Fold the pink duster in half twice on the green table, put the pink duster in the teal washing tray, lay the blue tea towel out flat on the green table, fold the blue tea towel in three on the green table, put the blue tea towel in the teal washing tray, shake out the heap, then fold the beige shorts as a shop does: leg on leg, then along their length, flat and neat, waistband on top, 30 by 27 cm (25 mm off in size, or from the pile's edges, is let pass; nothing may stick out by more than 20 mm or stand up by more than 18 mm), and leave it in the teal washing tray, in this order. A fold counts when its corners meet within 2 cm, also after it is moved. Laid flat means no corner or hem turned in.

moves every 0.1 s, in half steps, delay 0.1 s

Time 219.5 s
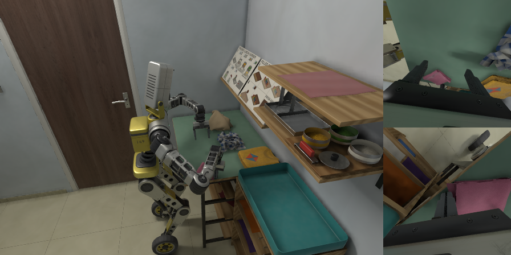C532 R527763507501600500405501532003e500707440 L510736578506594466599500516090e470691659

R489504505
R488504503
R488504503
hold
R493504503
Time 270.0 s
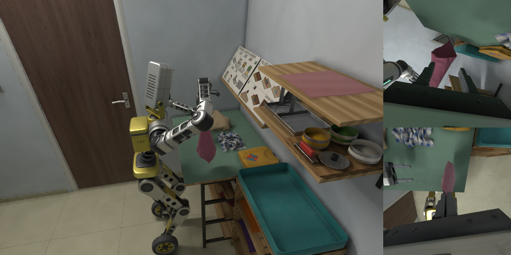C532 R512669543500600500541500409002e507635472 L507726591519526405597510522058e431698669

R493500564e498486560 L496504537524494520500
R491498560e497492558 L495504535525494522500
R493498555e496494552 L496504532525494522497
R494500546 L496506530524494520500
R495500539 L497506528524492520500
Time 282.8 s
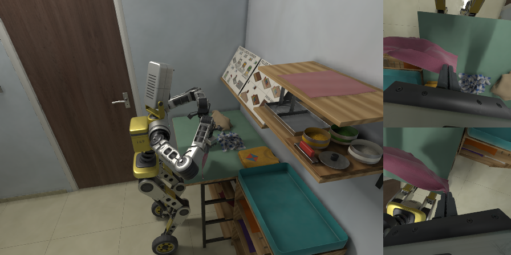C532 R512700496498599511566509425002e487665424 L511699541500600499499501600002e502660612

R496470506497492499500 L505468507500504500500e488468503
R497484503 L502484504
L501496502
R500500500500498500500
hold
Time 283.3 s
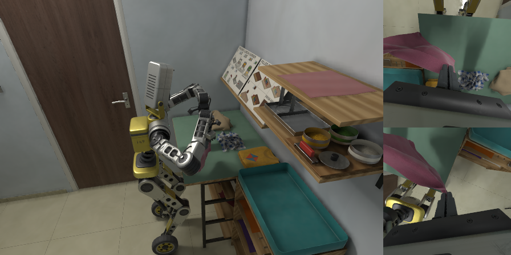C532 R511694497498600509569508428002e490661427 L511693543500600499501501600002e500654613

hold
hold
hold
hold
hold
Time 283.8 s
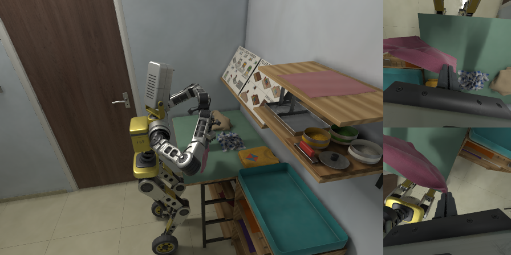C532 R511694497498600509570508429002e490661427 L511693543500600499501501600002e500654613

hold
hold
hold
hold
hold
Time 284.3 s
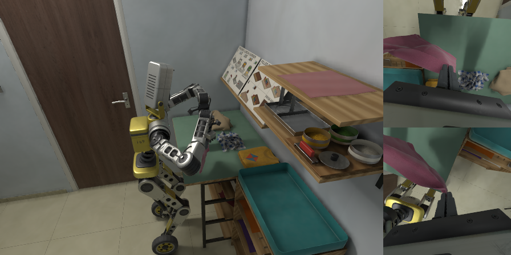C532 R511694497498600509570508429002e490661427 L511693543500600499501501600002e500654613

hold
hold
hold
hold
hold
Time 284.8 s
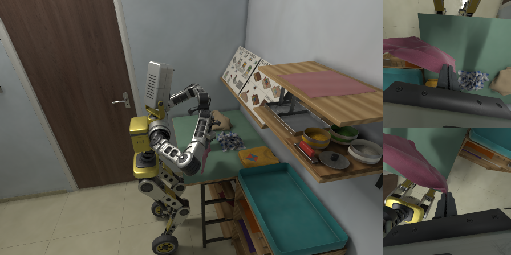C532 R511694497498600509570508429002e490661427 L511693543500600499501501600002e500654613

hold
hold
hold
hold
hold
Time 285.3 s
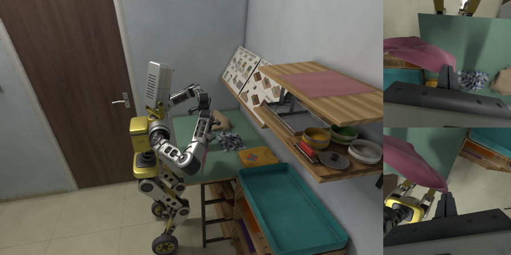C532 R511694497498600509570508429002e490661427 L511693543500600499501501600002e500654613

hold
hold
hold
hold
hold
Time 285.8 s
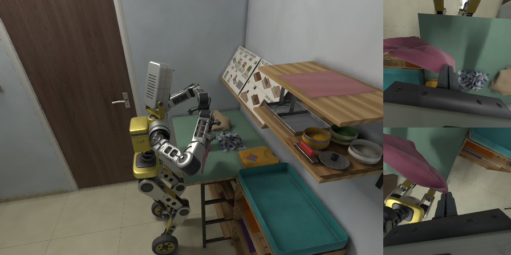C532 R511694497498600509570508429002e490661427 L511693543500600499501501600002e500654613

hold
hold
hold
hold
hold
hold
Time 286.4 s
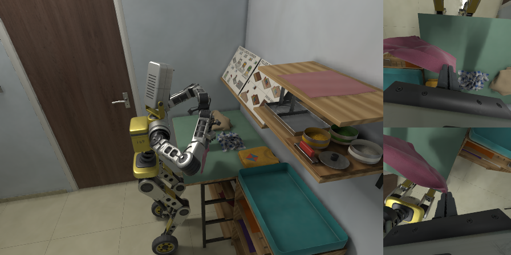C532 R511694497498600509570508429002e490661427 L511693543500600499501501600002e500654613

hold
hold
hold
hold
hold
R495500498 L488500498
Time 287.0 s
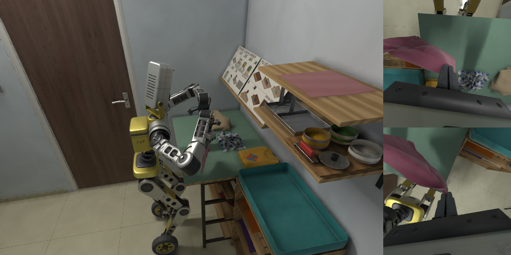C532 R511694497498600509570508429002e490661427 L511693543500600499501501600002e500654613

R486500497499502498500 L474500496500498500500
R479502496497502499500 L461500495502494499500
R474504496498502501500 L455502496502492499500
R472506495498504501500 L449508494500492500500
R470510496497504499500 L447514493498490501500
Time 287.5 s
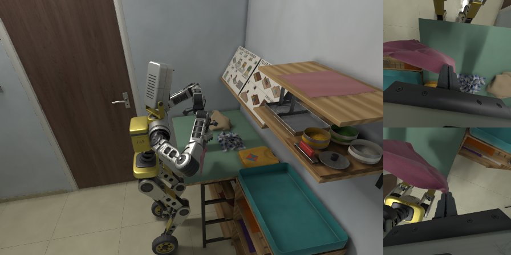C532 R506695496499600508569507427002e488662426 L503694542500600500497500600002e499652613

R470520496496504500500 L452524495498490501500
R472530497496504502500 L461534495500490500500
R483544496 L477546497
R497552497 L495552498
R519548503 L519546503
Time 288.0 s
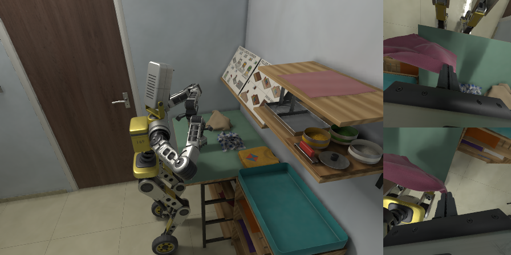C532 R500703495499600505566505425002e486664423 L492703540500600499489501599002e500654612

R535538506 L535540506
R545532509 L547532508
R550528509e518496512 L550528509
R552526508e521500513 L552526508
R552526508e521504513 L550528509
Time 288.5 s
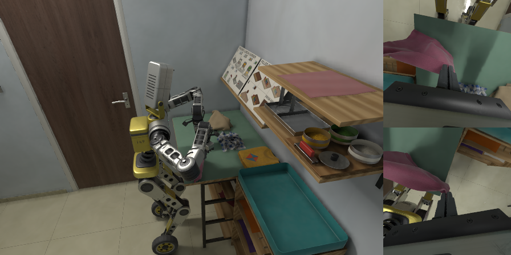C532 R510713497498600505566505425002e489667425 L503713542500600499489501599002e501661614

R549528507 L550528509
R550528509 L550528509
R550528509 L549526507
R552526508 L551526506
R551526506 L552526508
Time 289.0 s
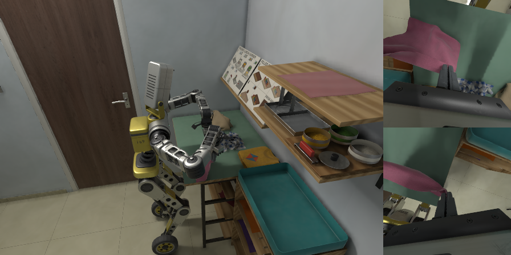C532 R524721499498600505566505425002e496669429 L517720544500600499489501599002e502666616

R550528509 L550528509e503512497
R548528510 L550528509e503508492
R549528507 L549528507
R549528507 L549530507
R550528509e524504525 L547530508
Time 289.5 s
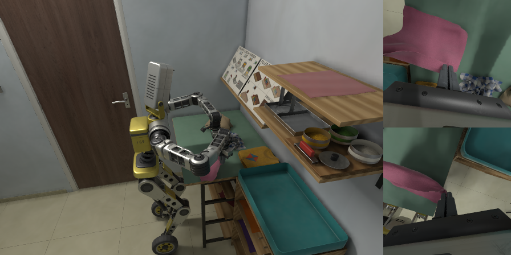C532 R538729501498600505566505425002e502671435 L531728546500600499489501599002e503670614

R547530508e521500524 L547530508
R540530507e517504519 L542530506
R512528502e508512508 L512526502
R479522496 L477522497
R456516493 L456518493
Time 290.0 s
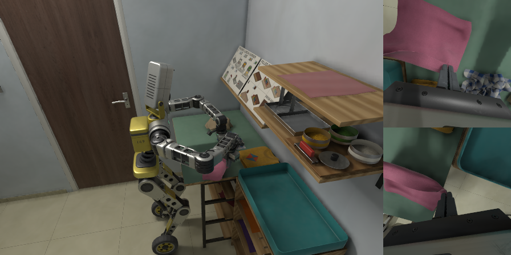C532 R546737502498600505566505425002e507673440 L539736548500600499490501599002e504675611

R446516491 L448516492
R446520491 L447518493
R448524492 L448522492
R456524493 L456526493
R465524494 L465524494
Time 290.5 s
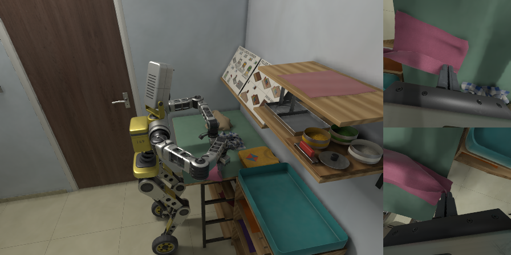C532 R532742500499600505566505425002e502676434 L525741546500600499490501599002e504678614

R472520495 L472520495
R481514495 L480516498
R490508498 L488508498
L497502499
hold
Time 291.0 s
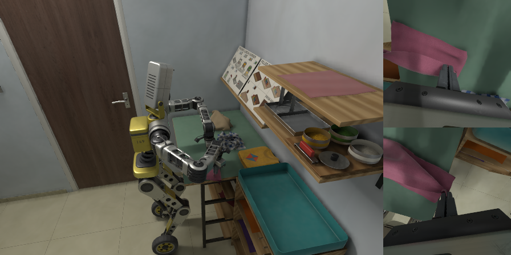C532 R526746499499600505566505425002e499678431 L519746545500600499489501599002e504680615

R500500500
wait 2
R507488501 L507486501500498500500
R514476503 L514472503
R521464504e508480508 L522460506500498500500
R527454506502500499500 L527452508500496500500
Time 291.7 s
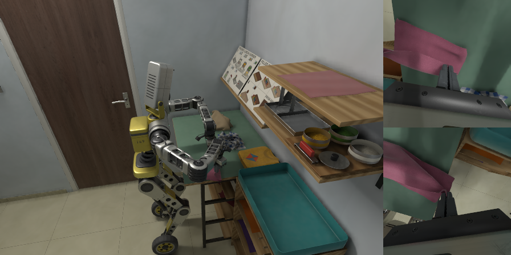C532 R528743499498600505566505425002e499677432 L521742545500600499488501599002e504679615

R531448506502498499500 L531444506500496500500
R535446505 L534442507500496500500
R535444505500498500500 L533440505500496500500
R535442506 L534440507500496500500
R533442505 L533440505
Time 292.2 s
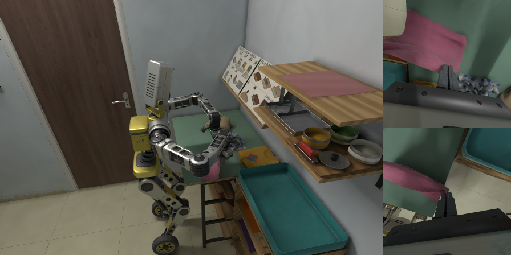C532 R537728501499600506567506426002e502671434 L530726547500600499485501599002e503671615

R531440506e510472518 L533440505
R530438504 L531438506e497468484
R530436504 L528436505e497462482
R530438504 L530436504e498464479
R530440504 L531440506
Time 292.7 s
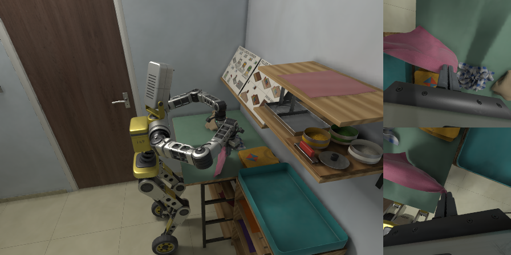C532 R546711502498600507567506426002e505665439 L539709548500600499484501599002e503663611

R535442506 L535442505
R540446507 L539446505
R550460509 L549462507
R552480510 L552480510
R531510506 L531512506
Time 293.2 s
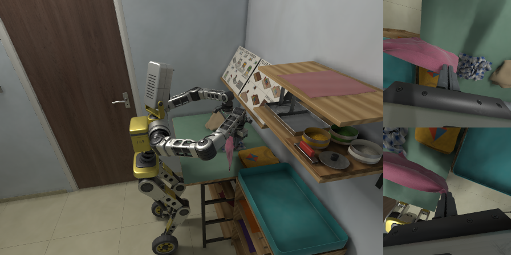C532 R557697504498600507567506426002e510659448 L550695550500600499484501599002e502657604

R499536498 L500536500
R471546493502500499500 L472546495
R455546491 L456544493e499510538
R446544491 L447544493e498510536
R444542492 L444542492
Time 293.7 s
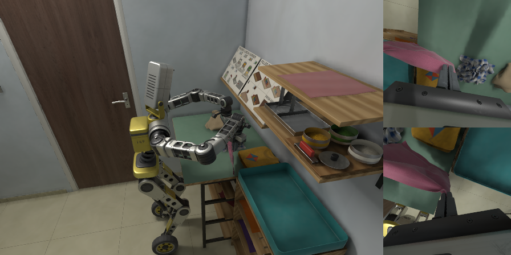C532 R553707503499600507567506426002e509663445 L546705550500600499484501599002e503660606

R444542492e477514466 L444542492
R446542491e475510467 L446542491
R446542491 L446542491
R448544490 L448544490
R448546492 L448546492
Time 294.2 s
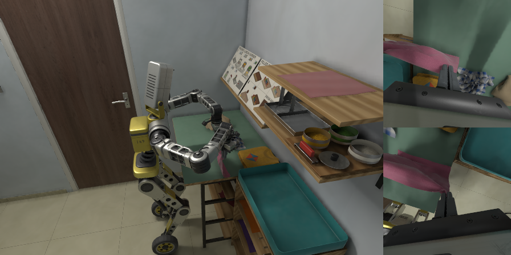C532 R537719501499600507567506426002e502667436 L530717547501600499484501599002e503665614

R448546492 L449546494
R450546491 L448546492
R450548491 L450546491
R453550492 L453550492
R453550492 L456552493
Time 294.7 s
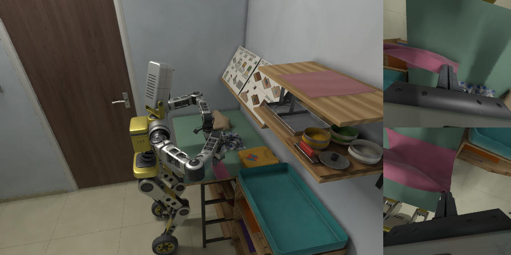C532 R524732499499600507567506426002e496673429 L516730545500600499484501599002e503671616

R456550493 L455552491e503518492
R457550492 L455552491
R457552492 L458554494
R460552493e488512492 L460556493
R462552493 L460556493
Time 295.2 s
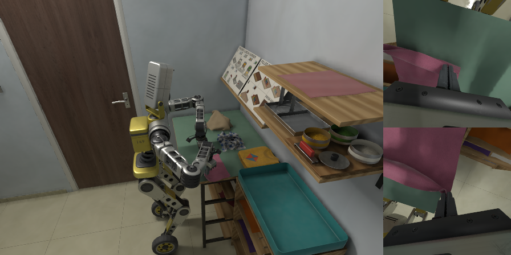C532 R511746497498600507567506426002e491679425 L504745543500600499484501599002e504677615

R463550494 L463556494
R467548495 L467552495
R473542494 L472546495
R479532496 L479536496
R484522498 L486526497
